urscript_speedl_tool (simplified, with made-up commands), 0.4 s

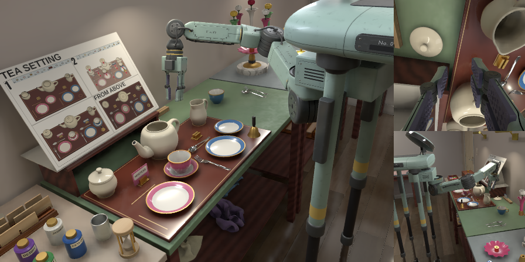R -135 500 1190, -12 96 -26, 91 0 -42, 34. Base. Camera 643, -4 49 87, 100 9 0

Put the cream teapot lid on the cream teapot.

speedl(in_tool([0.033, -0.155, 0.089, 0.10, -0.06, 0.36]), a=5)
rq_move(183)
set_base([0.000, 0.000, 0.000])
